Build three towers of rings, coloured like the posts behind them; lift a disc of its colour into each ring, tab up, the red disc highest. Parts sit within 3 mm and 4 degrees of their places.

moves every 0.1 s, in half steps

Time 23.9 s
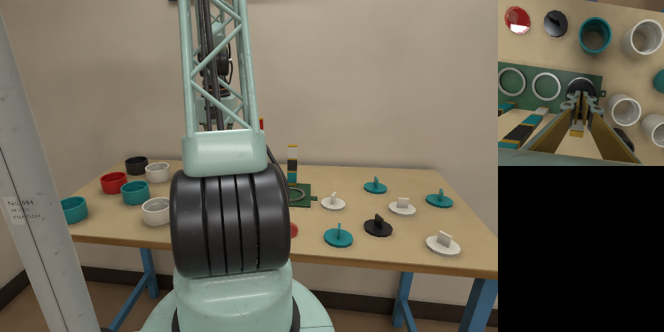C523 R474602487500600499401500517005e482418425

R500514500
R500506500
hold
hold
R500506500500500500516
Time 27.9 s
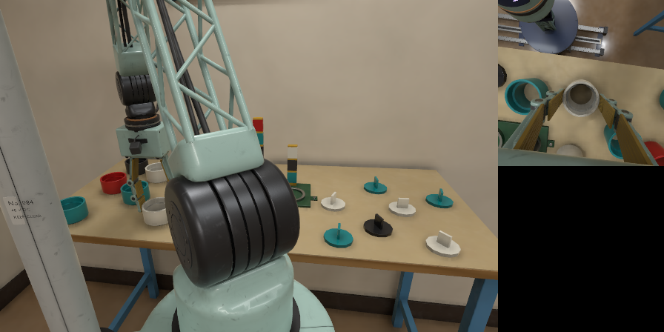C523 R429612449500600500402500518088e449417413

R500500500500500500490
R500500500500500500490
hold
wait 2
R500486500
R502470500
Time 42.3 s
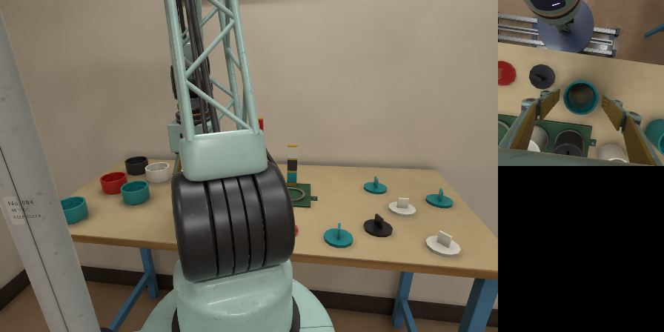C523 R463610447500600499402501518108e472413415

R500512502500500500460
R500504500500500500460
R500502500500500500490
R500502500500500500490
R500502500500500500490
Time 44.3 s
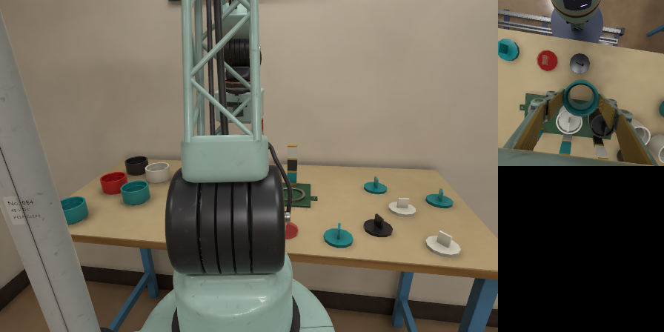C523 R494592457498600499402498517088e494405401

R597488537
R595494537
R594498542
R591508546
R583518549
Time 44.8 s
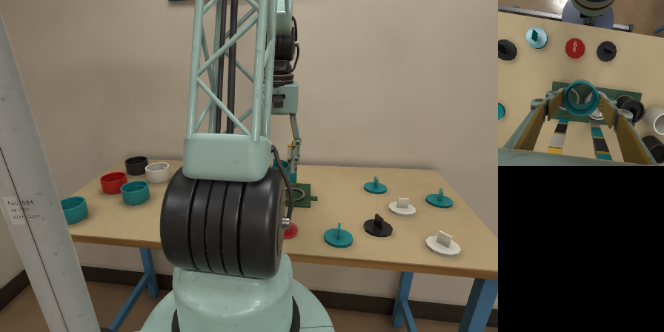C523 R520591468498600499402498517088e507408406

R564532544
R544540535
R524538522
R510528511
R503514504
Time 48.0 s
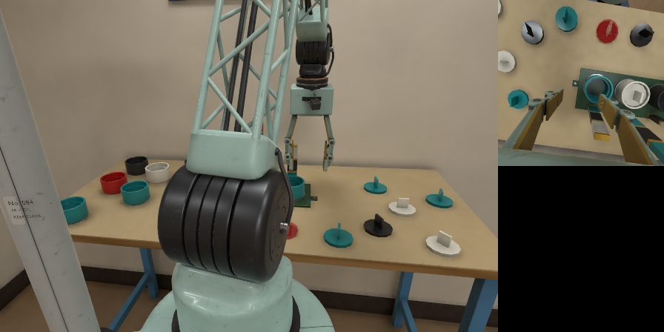C523 R547595479499600500401499516093e521414415

R612498514500498498460
R612502516499498496460
R612502514499498496460
R612504516501498496474
R614502514
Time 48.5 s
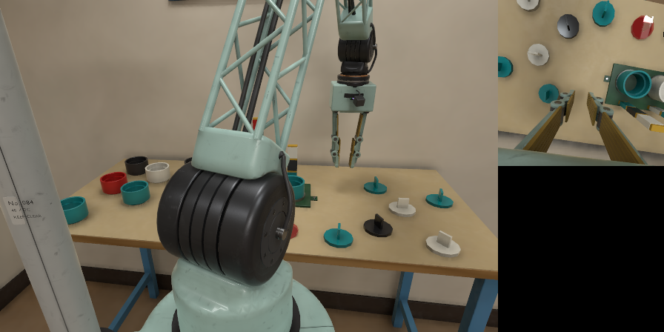C523 R577595483498600500401498514034e537420417

R612506514501498496500
R608514515
R595526513
R579532510
R550534506501498494500
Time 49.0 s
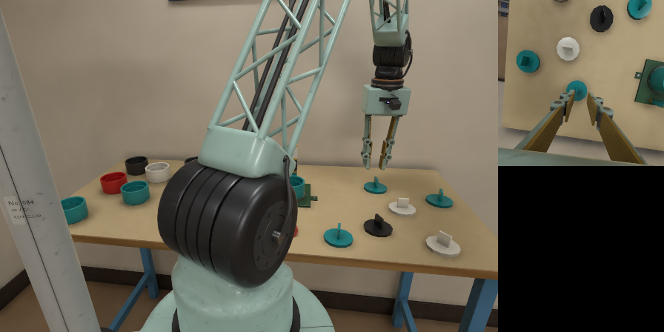C523 R602600487498600499401498513034e553429421

R525530504
R511518502
hold
hold
R498500500
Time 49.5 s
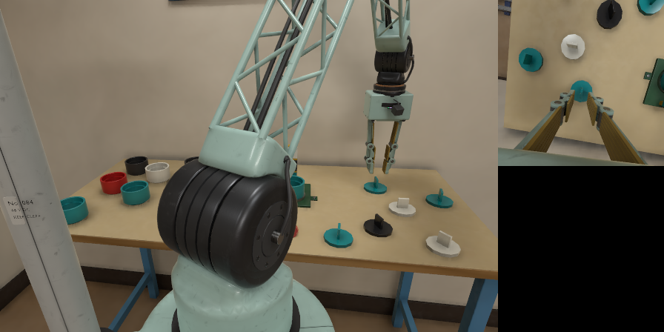C523 R604603487500600500401500512034e556431423

R498502500
R500510500500500500500
R500522500
R500534500
R500540500500498500500
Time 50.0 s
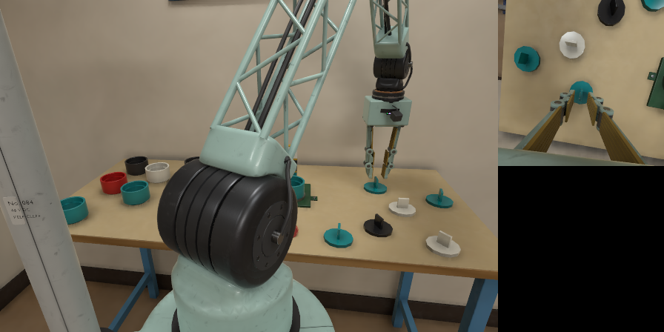C523 R604609487500600500401500512034e557434425

R500538500
R500532500500500500466
R500522500
R500512500
R500504500
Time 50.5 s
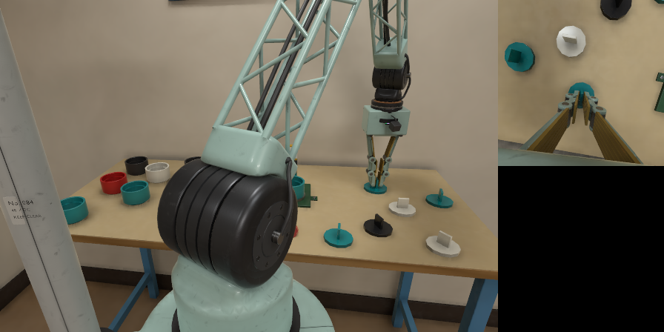C523 R604615487500600499401500511006e560438429

hold
hold
hold
hold
R500486500
R496470501
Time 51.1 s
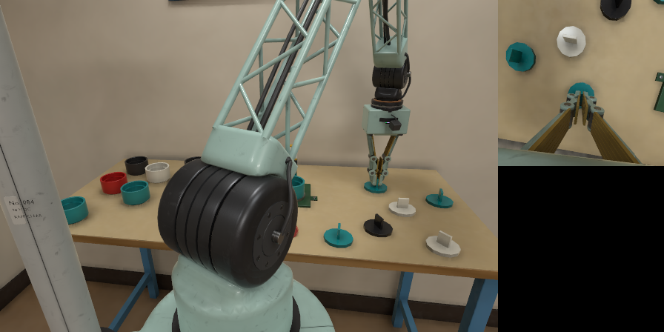C523 R604613487500600500401500511005e559437428

R479456497
R461452494
R431450489500502500500
R409454486
R396462486498502502500
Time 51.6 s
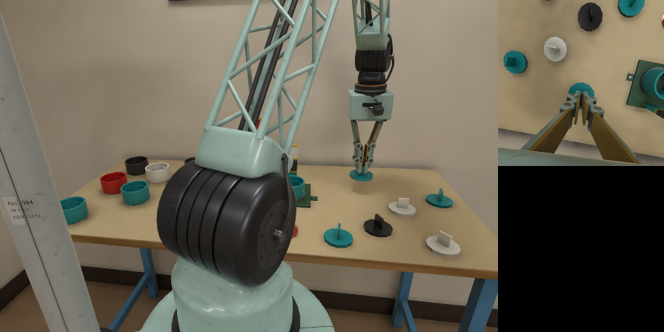C523 R587601485502600501401502513005e547426421

R394470485496502503500
R392474483497504505500
R390474483
R392472485
R392470485497502505500
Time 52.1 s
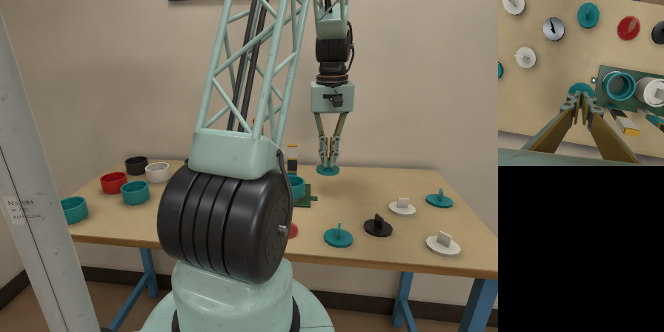C523 R558593480503600500401503515005e528416415

R392474485497504505500
R394484485
R405502487499502506500
R419516489499502506500
R448526492
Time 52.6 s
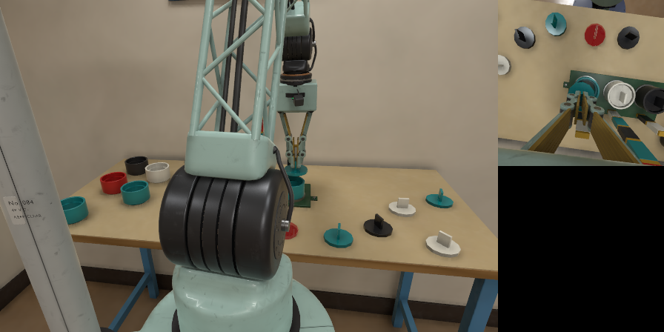C523 R533592477502600500402502517005e513411411

R473524496
R492516499
R498506500
hold
hold
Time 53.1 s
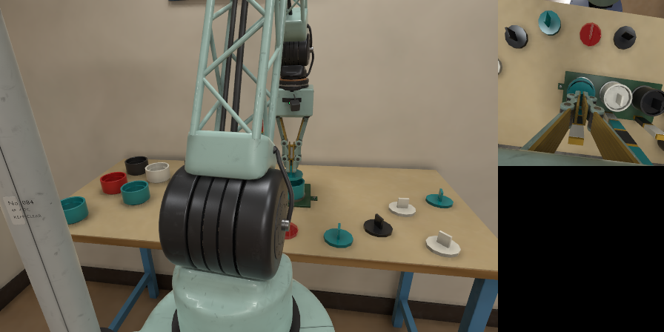C523 R531595477500600499402500517005e513412414

R500508500
R500518500
R500524500
R500522500
R500524500
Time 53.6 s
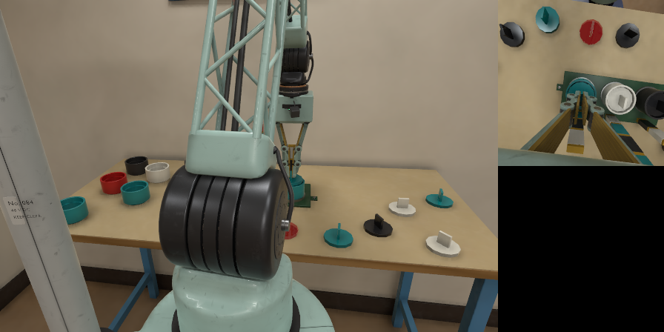C523 R531600477500600499402500517005e514414418

R500524500
R500520500
R500514498
hold
hold
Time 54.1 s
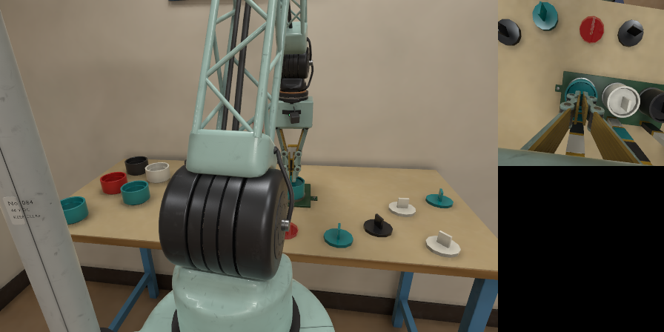C523 R531604476500600499402500517005e515416421

R500506500500500500516
hold
hold
hold
hold
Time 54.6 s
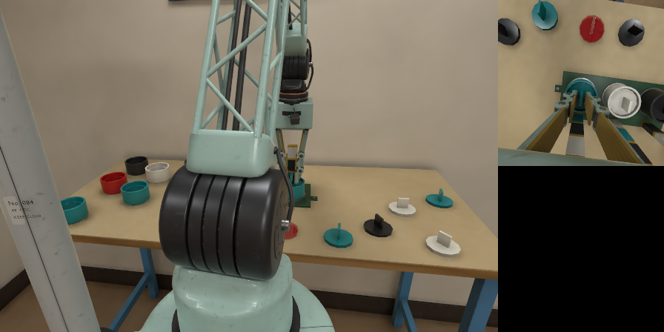C523 R531604476500600499402500517022e515417422

hold
R500484500
R500456500
R496430503
R491418508
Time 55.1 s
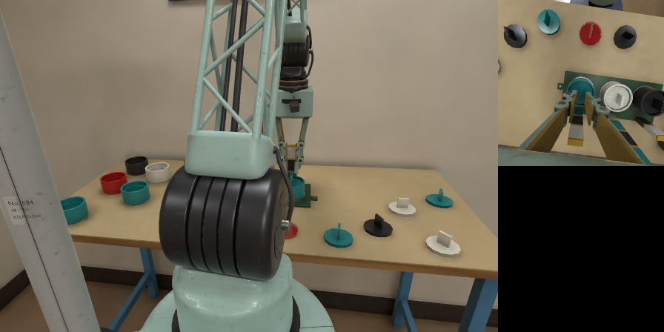C523 R530594477500600500402500517022e513413415

R485410510
R480404513
R475402518500500500540
R473402521500500500540
R469406521498500502540
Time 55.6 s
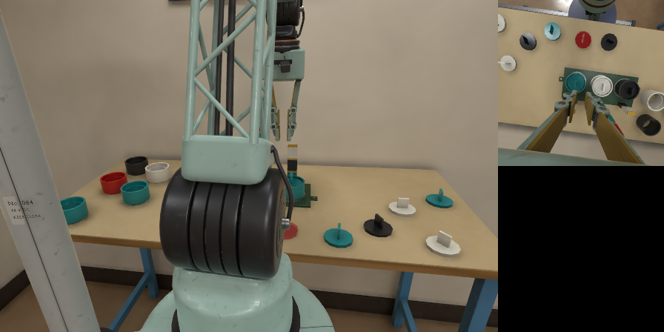C523 R524567481501600501402501517026e505404397

R465414524498500502540
R460436529498500502540
R456462529498500502540
R462492528498500502540
R475512518500500502535
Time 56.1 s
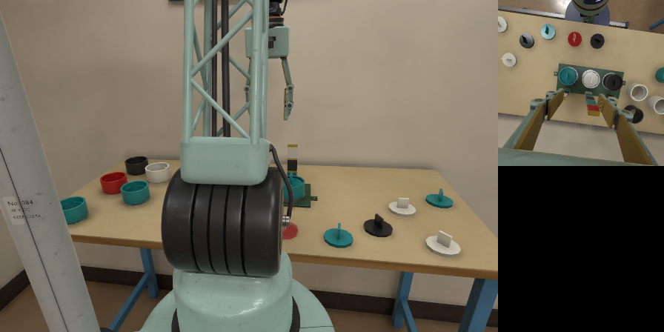C523 R514556488501600500402501518097e500402393

R487518508500500502500
hold
hold
hold
hold
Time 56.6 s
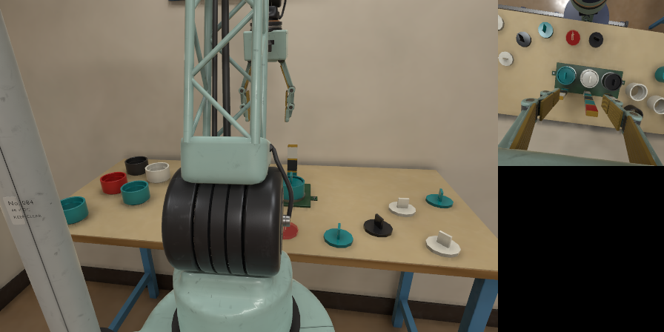C523 R513558488500600500402500518110e500402395

hold
B501506500
B504516500
B507527500
B508538500
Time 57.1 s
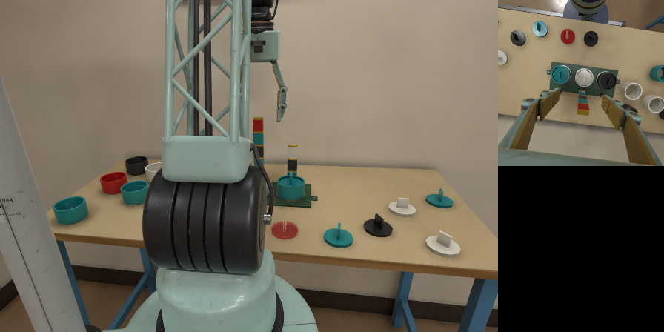C523 R505558490500600500402500518110e494402396

R498500500 B510547499
B513553500
B514558500
B514561500
B514562499
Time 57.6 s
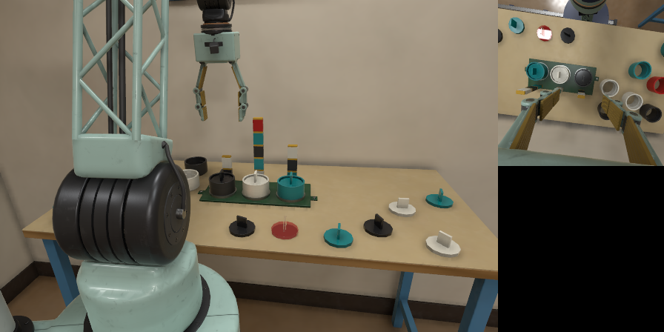C523 R474558496500600500402500518110e464402401

B513560500
B513556500
B512551500
B510543500
B508534500
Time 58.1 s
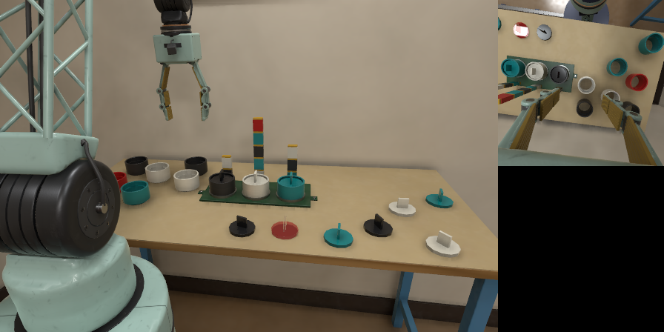C523 R446558501501600500402501518110e435402407

B505524500
B503513500
hold
hold
hold
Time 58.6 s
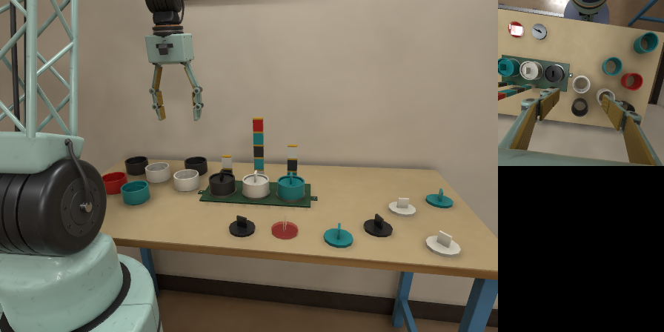C523 R441558501500600500402500518110e428402408

hold
hold
hold
R500510500
R500524500
R500548500
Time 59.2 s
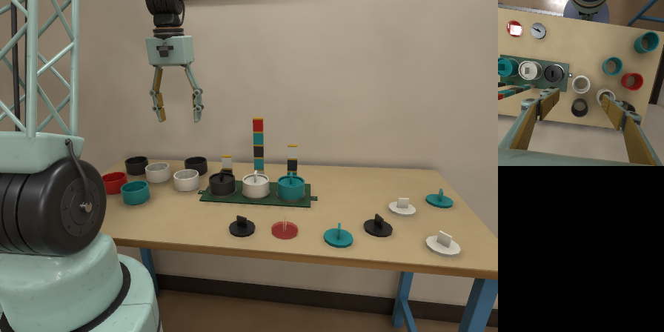C523 R441560501500600500402500518110e428403409

R500566500
R498584502
R498592500
R498596500
R500594498
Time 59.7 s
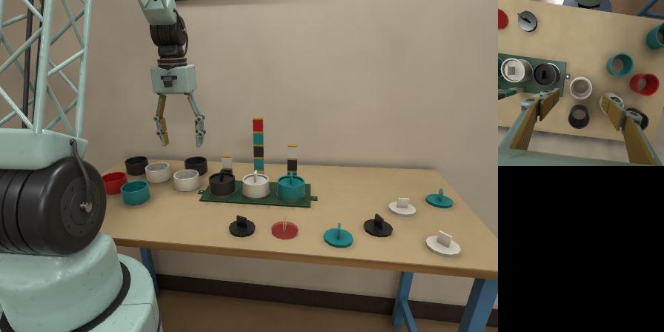C523 R441583501500600499402500518110e430410425

R500582498
R500568498
R498546500
R500532500
R500514498
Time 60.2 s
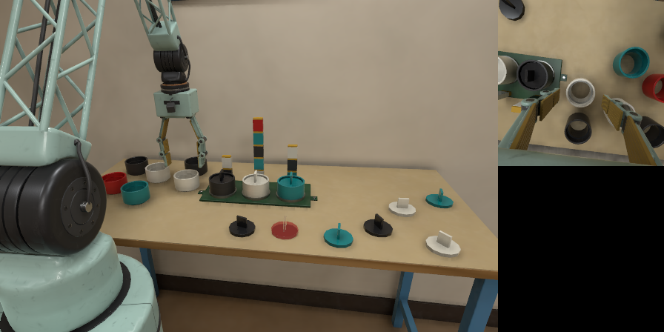C523 R441600501500600499402500518110e432417437

R500504500
hold
hold
R500510500
R500522500
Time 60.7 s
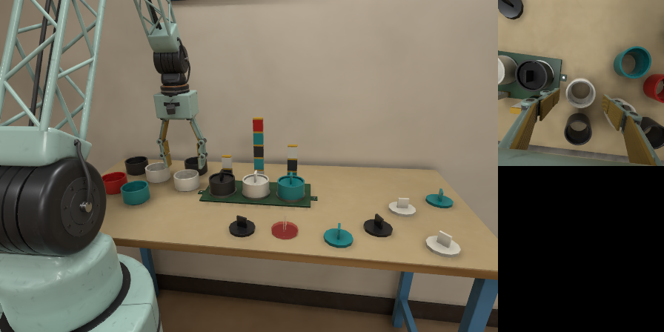C523 R441601501500600500402500518110e432417437

R502534500
R502538500
R500538500
R500532500500500500460
R500520498500500500460
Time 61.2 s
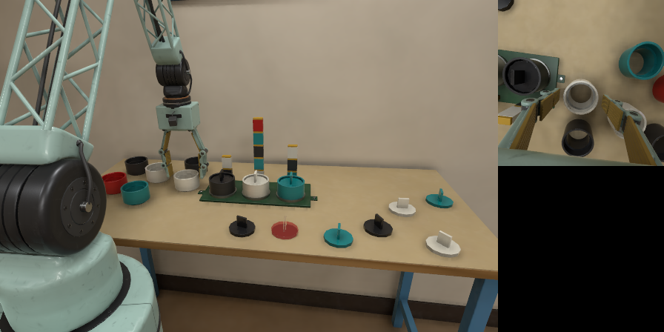C523 R441610501500600499402500518110e433423445

R500512500502500500460
R500506500
R500502500500500500460
R500500500500500500490
R500500500500500500490
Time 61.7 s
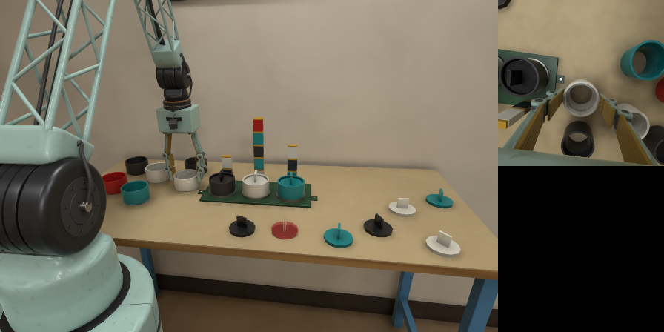C523 R441612501500600500402500518088e433423446

R500500500500500500490
hold
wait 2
R500486500
R500470500
R508452497
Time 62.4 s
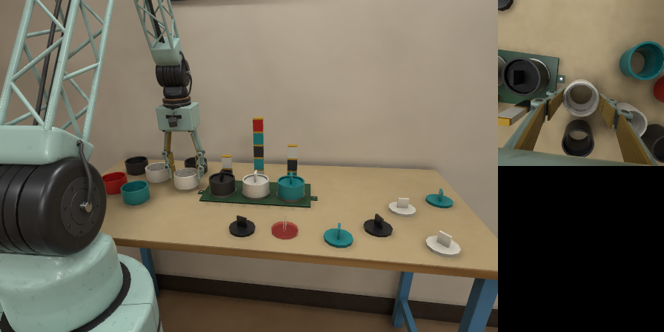C523 R441609501500600500402500518088e433422444

R521442493
R538432482
R553428475
R566432471
R574438468
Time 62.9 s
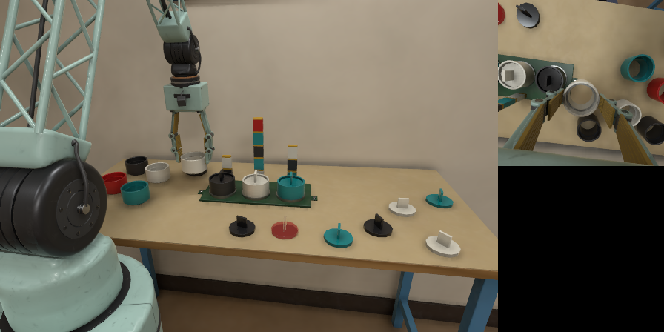C523 R452591496499600501402499518088e437412427

R578448467
R578460467
R572482470
R561502474
R540516483
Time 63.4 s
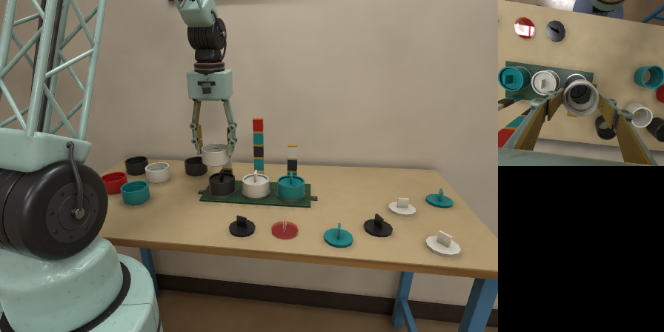C523 R471584488498600501402498518088e446408417

R519520491
R506514497
hold
hold
hold
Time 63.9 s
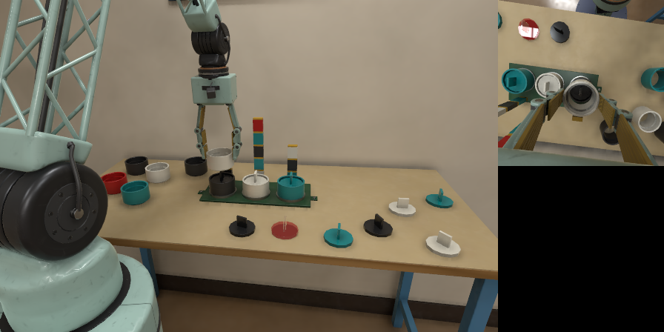C523 R474587487500600500402500518088e447409419

R500512500
R502526498
R502532498
R500528498
R500524500
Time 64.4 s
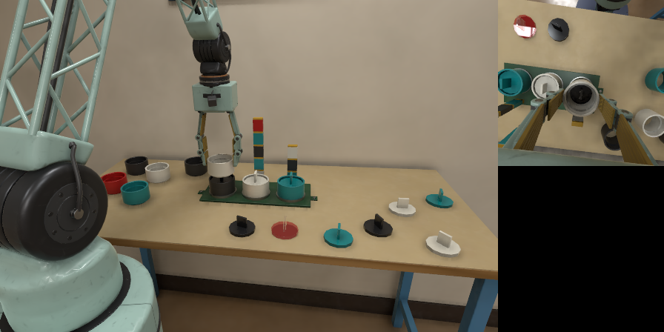C523 R474593486500600500402500518088e449412423

R500522500
R500514500
R500512500
R500510500
R500510500
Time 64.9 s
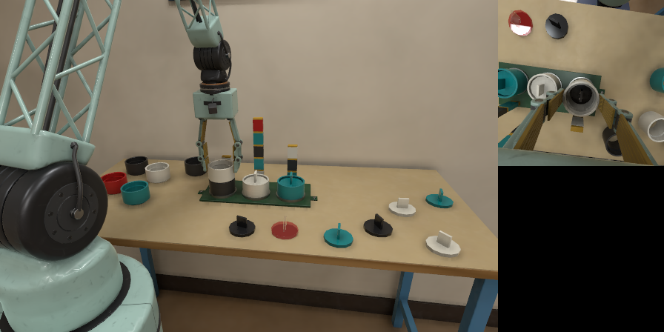C523 R474598486500600500402500518088e450414427

hold
R500504500
hold
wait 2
R500506500500500500510
R500506500500498500505
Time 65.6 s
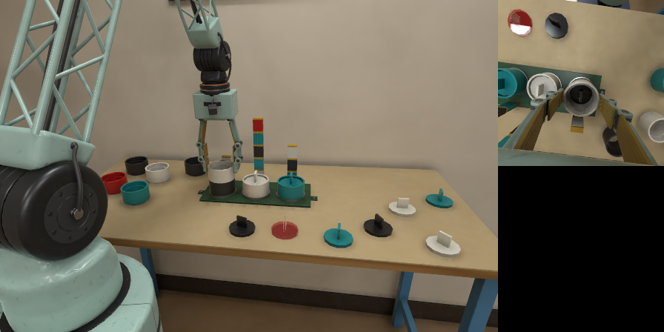C523 R474598486500600500402500518089e450414427

hold
R500500498500500500500
hold
R500498500
R500494502
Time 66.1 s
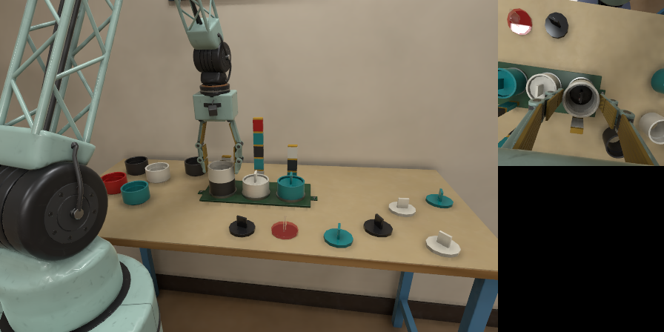C523 R474599486500600500401500517093e450414428

R500472502
R502448500
R515444495500502500500
R537458492500506500500
R566472485498514500500
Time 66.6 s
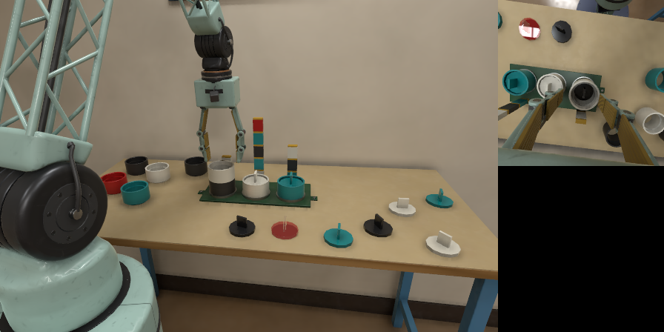C523 R478588486500600500402500519093e449410419

R588480478498524500460
R601492475500530500460
R605498475500534498460
R605502473498536498500
R605506473497536496460
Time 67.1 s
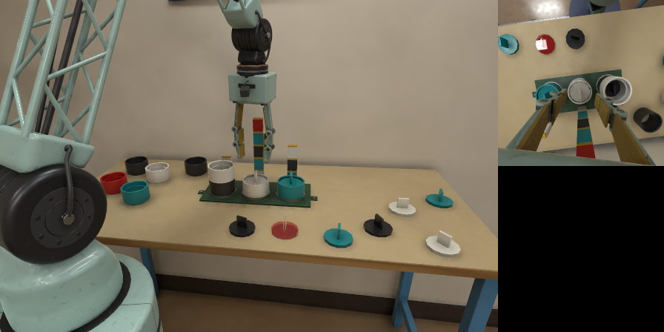C523 R504585479498600500411498546068e463411415

R605510473497536496466
R605512475499536494500
R605514475499536494500
R605516473499536494500
R605516473497536496500
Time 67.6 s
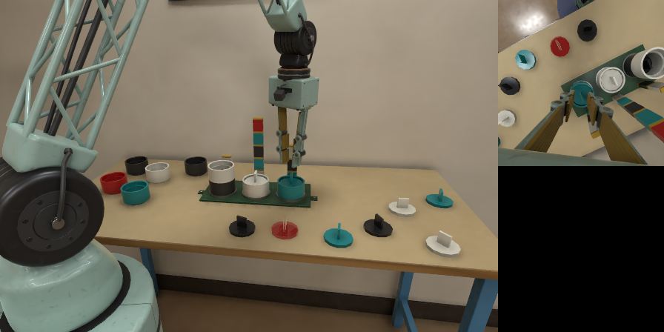C523 R532588472498600500431498573034e479416413

R605512473497536496500
R605510475499538494500
R605510475499538494500
R605508475499536494500
R607510474499536496500
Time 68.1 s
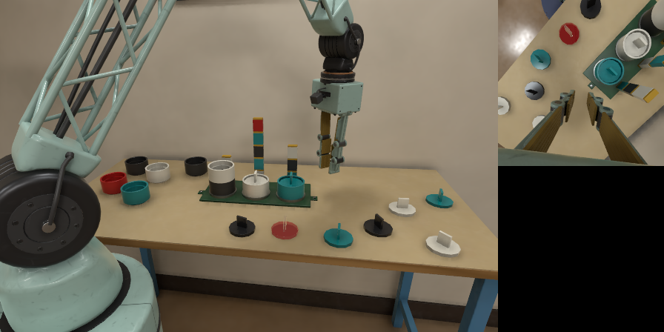C523 R560591465498600500460499592034e496424412

R605510473499536496500
R607514474499536496500
R605514475499536494500
R605516475499536494500
R603520475499534496500
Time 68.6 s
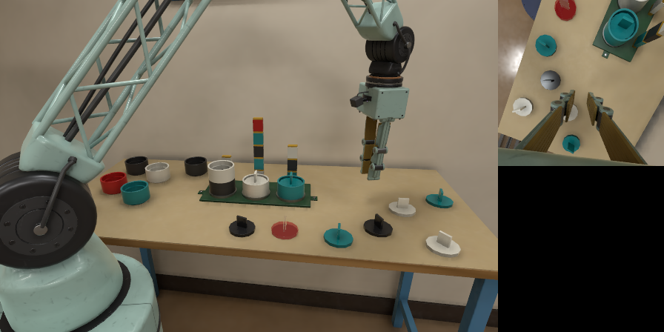C523 R589593457498600500494500600034e513434409

R601526475499532496500
R588532478499526496500
R570534482499518494500
R547532488
R525526494
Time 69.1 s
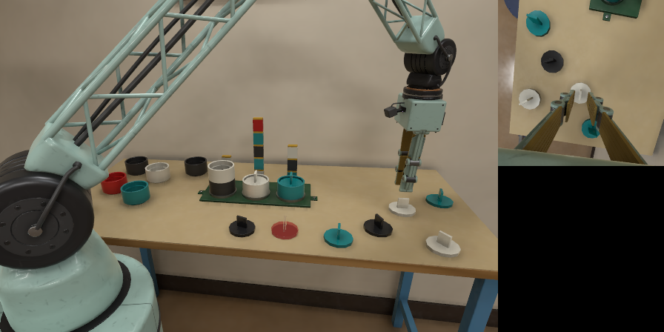C523 R610601452498600500514501599034e527446408

R508516499499500496500
hold
hold
hold
R500510500
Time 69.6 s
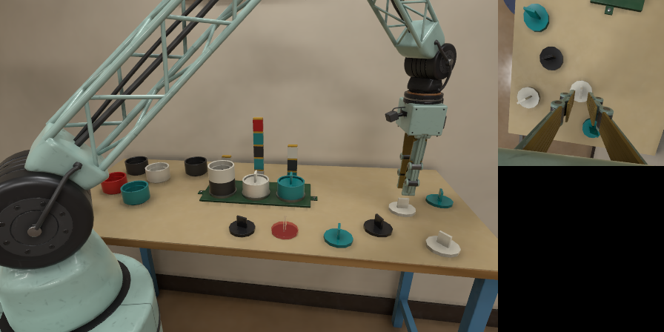C523 R611603452500600499514501599034e528447408

R500522500
R498536500502502500500
R498540500
R500538500
R500534500500500500466
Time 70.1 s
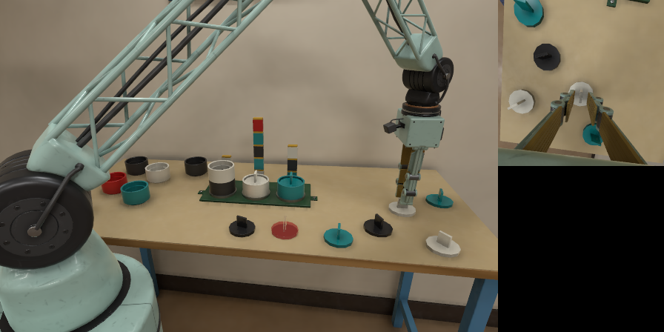C523 R611612452500600500515500599034e531451410

R500522500
R500512500500500498500
hold
hold
hold
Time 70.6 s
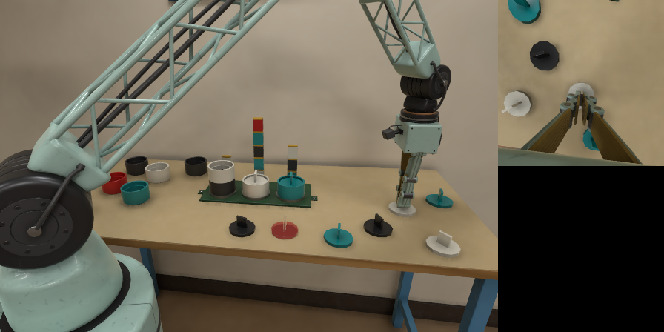C523 R611615452500600500515500599005e532453410

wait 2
R500486500
R498470500
R483460505500498500500
R465460510500494500500
R438458516498486500500
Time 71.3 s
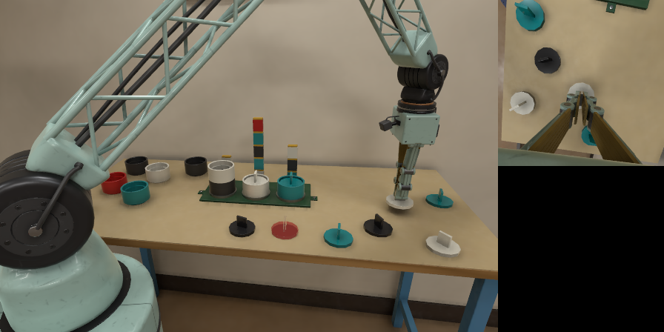C523 R607608453501600500513500599005e527447409

R416452522498476502500
R405456524498470502500
R401460524499466504500
R399466527499464504500
R399470525499464504500
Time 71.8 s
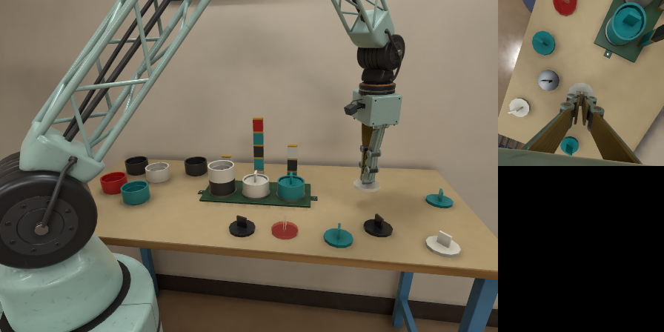C523 R582597459502600500485500599005e508432411

R397474525499464504500
R395478525499464506500
R395480527499464506500
R395482527499464504500
R395480527499464504500
